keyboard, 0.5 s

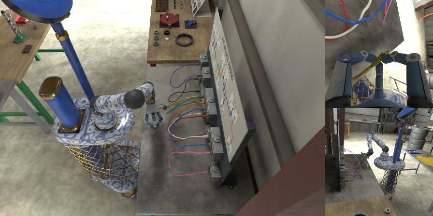R -80 1158 700, 15 66 -73, -78 -38 -50, 12, tips 0 -15 132, 13 8 129, -10 7 133. Base. Camera 1305, -2 81 59, 100 3 0

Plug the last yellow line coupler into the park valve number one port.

> d30 r52 w101 q19 x12
